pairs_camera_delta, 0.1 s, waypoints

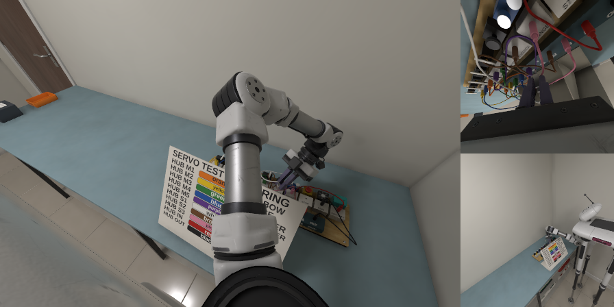R 182 111 643, -57 75 34, 45 62 -64, 10. Base. Camera 644, 0 -71 -71

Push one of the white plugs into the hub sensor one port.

position x=-24 y=+26 z=+7 rotation rx=-3.6 ry=-17.5 rz=-11.2 grip=-10 | base forward=+0 left=+0 turn_left=+0.0
